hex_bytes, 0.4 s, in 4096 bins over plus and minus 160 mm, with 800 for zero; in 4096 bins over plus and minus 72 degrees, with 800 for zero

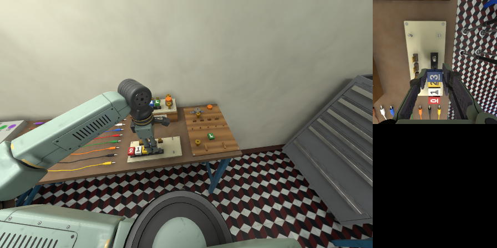R -143 441 295, 0 100 0, 14 0 -99, 33. Base. Head -7 47. Camera 516, 0 73 68, 100 0 0

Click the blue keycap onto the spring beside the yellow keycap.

8017FA820800800800D05800800800800800
